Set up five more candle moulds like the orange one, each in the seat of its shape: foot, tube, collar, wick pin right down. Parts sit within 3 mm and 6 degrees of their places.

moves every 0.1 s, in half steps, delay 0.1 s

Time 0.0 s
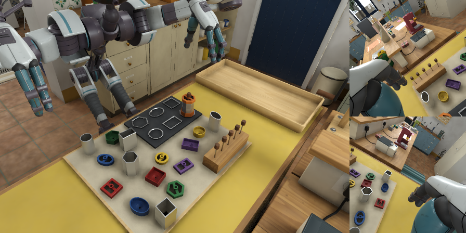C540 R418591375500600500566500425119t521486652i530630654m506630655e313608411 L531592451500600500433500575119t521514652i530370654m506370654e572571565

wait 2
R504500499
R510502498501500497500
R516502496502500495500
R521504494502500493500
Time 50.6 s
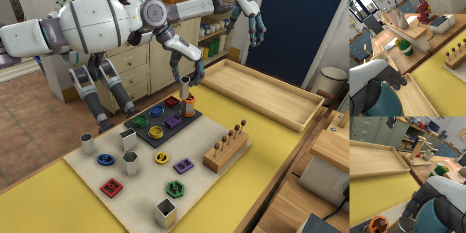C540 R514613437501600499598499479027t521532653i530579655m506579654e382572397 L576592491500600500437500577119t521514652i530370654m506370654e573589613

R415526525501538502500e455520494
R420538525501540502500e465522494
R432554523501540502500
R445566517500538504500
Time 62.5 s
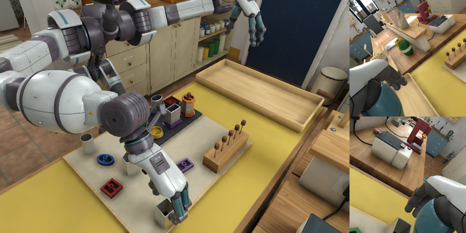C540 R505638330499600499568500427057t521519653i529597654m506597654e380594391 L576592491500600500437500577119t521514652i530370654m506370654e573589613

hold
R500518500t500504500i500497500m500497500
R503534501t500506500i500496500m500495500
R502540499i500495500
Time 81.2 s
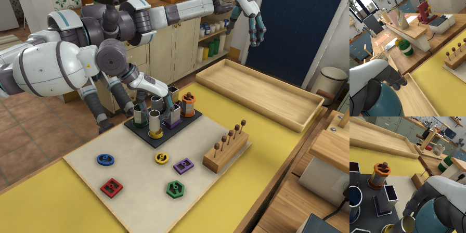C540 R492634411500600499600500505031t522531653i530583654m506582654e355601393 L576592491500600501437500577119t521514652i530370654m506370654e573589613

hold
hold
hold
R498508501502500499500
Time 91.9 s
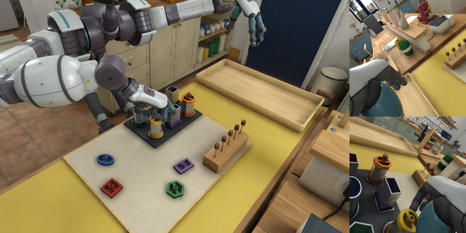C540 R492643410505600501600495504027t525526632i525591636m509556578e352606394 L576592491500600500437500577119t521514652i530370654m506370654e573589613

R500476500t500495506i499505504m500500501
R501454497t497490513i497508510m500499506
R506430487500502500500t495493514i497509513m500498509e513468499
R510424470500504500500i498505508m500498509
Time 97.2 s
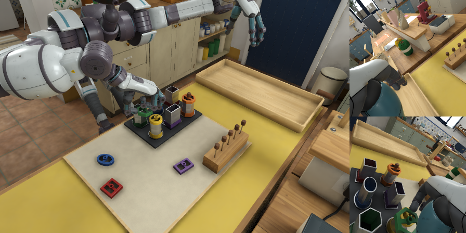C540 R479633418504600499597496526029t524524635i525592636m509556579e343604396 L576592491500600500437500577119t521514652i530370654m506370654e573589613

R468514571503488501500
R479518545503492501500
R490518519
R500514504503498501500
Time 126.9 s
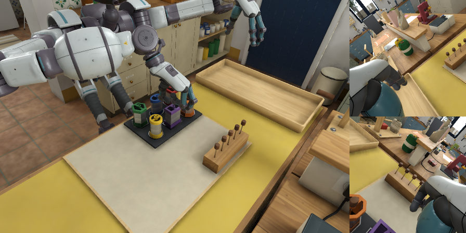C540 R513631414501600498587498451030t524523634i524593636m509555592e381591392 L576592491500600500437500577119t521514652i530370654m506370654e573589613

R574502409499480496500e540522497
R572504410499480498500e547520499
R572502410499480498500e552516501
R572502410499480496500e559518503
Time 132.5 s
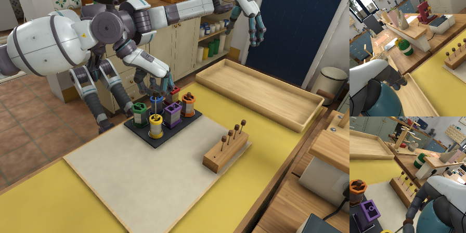C540 R493615409506600497597494479002t524540633i528570636m509556579e355592394 L576592491500600500437500577119t521514652i530370654m506370654e573589613

R500534500
R500556500
R500580500e487530499
R500592500e485530500
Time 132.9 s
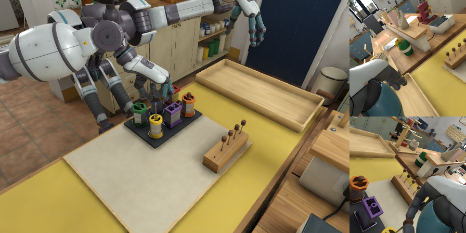C540 R493623410506600497597494479002t524540633i528570636m509556579e354597394 L576592491500600500437500577119t521514652i530370654m506370654e573589613

R500578500
R500554500
R500526500
hold
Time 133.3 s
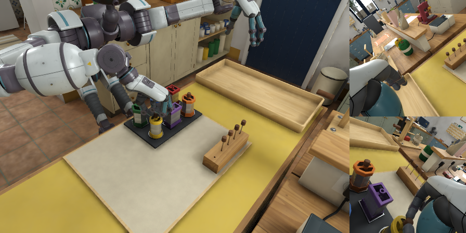C540 R493637409506600497597494479002t524540633i528570636m509556579e352601394 L576591491500600500437500577119t521514652i530370654m506370654e573589613

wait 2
R500504500t502507498i501492496
R500502500t500502499i500497499
R500500500t500499500i500501500
hold
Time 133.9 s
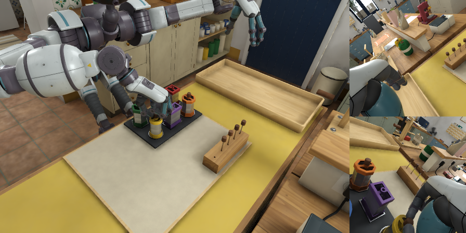C540 R493637410506600497597494479004t524539633i527571636m509556579e352601394 L576592491500600500437500577119t521514652i530370654m506370654e573589613

R500498500t500499500i500501500
R500494500i500501500
R500482500t501497500i500503500
R504468499t501493500i499509499m500499504
R526454490t500491500i498512499m500498508
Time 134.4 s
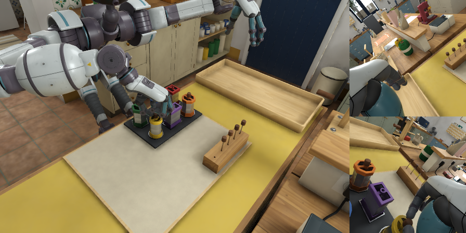C540 R493635409506600497597494479008t524537633i527574636m509556579e353600394 L576592491500600500437500577119t521514652i530370654m506370654e573589613

R552450480t500495500i499509500m500498509e555472491
R576468468501500502500t500499500i499504500m500499508e577476489
R589488463t500502500m500500506e588486489
R594502459t500502500e589494491
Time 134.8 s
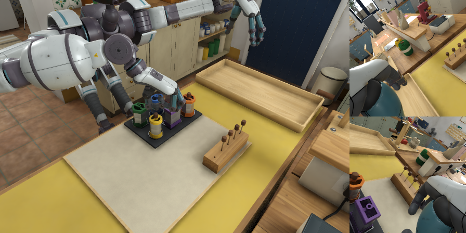C540 R505627405505600498598495479018t524531633i526584635m509554590e367596392 L576591491500600500437500577119t521514652i530370654m506370654e573589613

R594500459e590496495
R592498460m500500501e587496498
R592500462498500501500e589494502
R594502459e592500505
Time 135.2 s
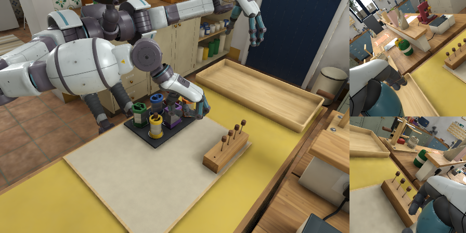C540 R524627396504600498598496479016t524532633i525584635m509554592e386594391 L576591491500600501437500577119t521514652i530370654m506370654e573589613

R594502459e589502508
R594508459e591502512
R587514464499500498500e585504514
R563528473
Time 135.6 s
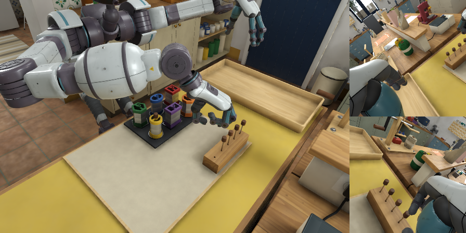C540 R546628388503600498598497479016t524533633i525584635m509554593e405595394 L576592491500600501437500577119t521514652i530370654m506370654e573588613

R537538484
R514530492
hold
hold
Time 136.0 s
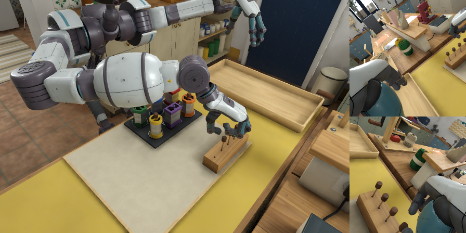C540 R550634385503600498598496479016t524533633i525584635m509554593e410598394 L576592490500600501437500577119t521514652i530370654m506370654e573588613

hold
R500514500t500501500i500498500
R499528498t500504500i501495500
R499532498
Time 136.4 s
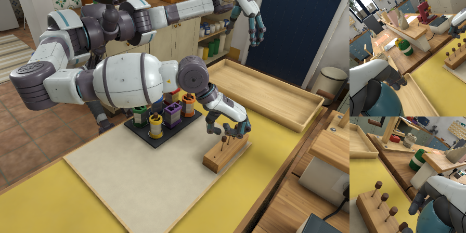C540 R550635386504600498598496479015t524533633i526583635m509554593e409599394 L576591491500600500437500577119t521514652i530370654m506370654e573589613

R499522498t500504500i501495500
R500512500i500495500
Ri500495500
Rt500502500i500495500
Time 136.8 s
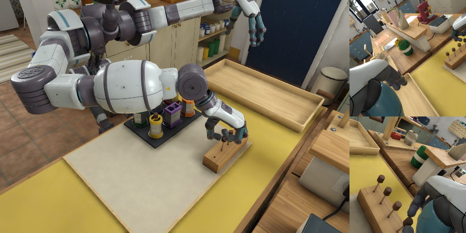C540 R550639385504600498598496479007t524537633i526576635m509554593e409601394 L576592491500600500437500577119t521514652i530370654m506370654e573588613

Rt500503500i501495500
Rt500504500i501495500
R500498500t500499500i500499500
R500486500t500503498i500497498m500500499
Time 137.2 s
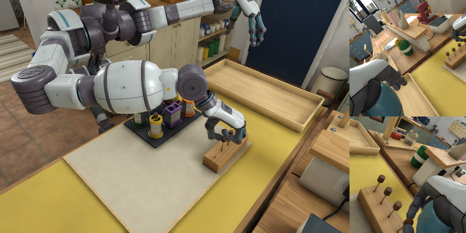C540 R550639385504600498598496479003t524539634i527572636m509554593e409601394 L576592491500600500437500577119t521514652i530370654m506370654e573588613

R500470500t501507496i501494496m500500496e505480502
R499448503t501510495i502491495e506466504
R497428503t501509496m500500496
R487410511t501510497i501491496m500500496
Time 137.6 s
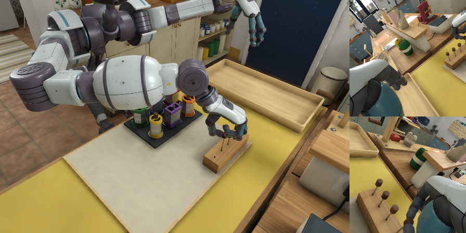C540 R550632386504600498598496479002t524540632i527571634m509554589e409595395 L576592491500600500437500577119t521514652i530370654m506370654e573588613

R475404523i501491496m500500496
R455420544501500502500m500500496e466456501 Le500500500
R438442561m500500496e445464496
R426468574e432480492
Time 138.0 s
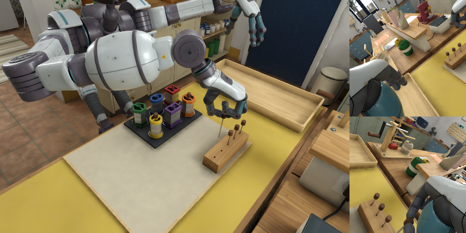C540 R542613394504600498598496479001t524541633i527571635m509554583e403587395 L576592491500600500437500577119t521514652i530370654m506370654e573589613

R421486578m500500496e432488492
R419496579e431494493
R419500579e434494496
R419502579t502509496m500502499e435494498
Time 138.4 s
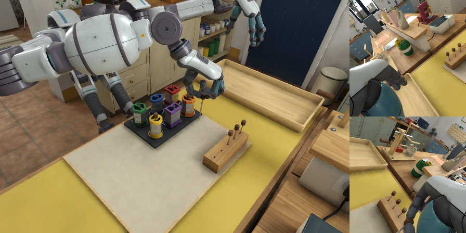C540 R527611408504600497598496479001t524541633i527571635m509554580e388585393 L576591491500600500437500577119t521514652i530370654m506370654e573589613

R423502577e442496499
R431502570e449496501
R442506559e458496502
R463510538e475498501
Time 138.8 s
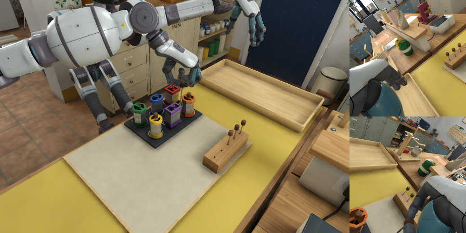C540 R512611423504600497598496479002t524541632i527571635m509556579e376584393 L576592491500600500437500577119t521514652i530370654m506370654e573589613

R483512517e485502500
R496512506e499508498
Re502504499
hold
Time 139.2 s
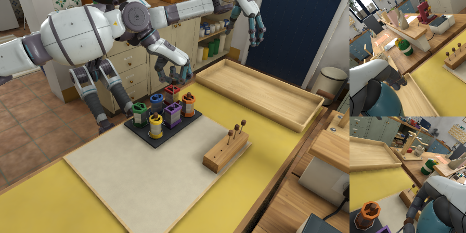C540 R508613427503600498598496479002t524541632i527571635m509556579e375585393 L576592491500600500437500577119t521514652i530370654m506370654e573589613

hold
R500502500506500498500
R501506497509500494500
R501510497507500495500
